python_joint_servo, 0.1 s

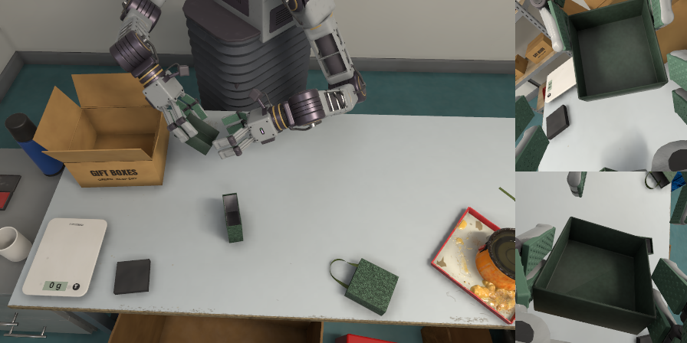R joints 63 -13 -54 68 -107 79 -70, 504 329 241, -17 67 -73, 73 58 36, 88. L joints -16 28 41 127 88 -77 117, 473 405 235, 71 -58 -41, -70 -62 -34, 112. Torso joints 287. Camera 819 927 968, -38 -43 -82, -74 68 -1
right.servo_j([1.097, -0.226, -0.951, 1.193, -1.859, 1.376, -1.221])
right.gripper.move(0.088)
left.servo_j([-0.277, 0.496, 0.721, 2.218, 1.532, -1.349, 2.047])
left.gripper.move(0.112)
torso.move(0.287)

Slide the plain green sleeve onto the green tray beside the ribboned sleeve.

right.servo_j([1.097, -0.226, -0.951, 1.192, -1.859, 1.376, -1.221])
right.gripper.move(0.084)
left.servo_j([-0.285, 0.452, 0.752, 2.101, 1.572, -1.341, 1.967])
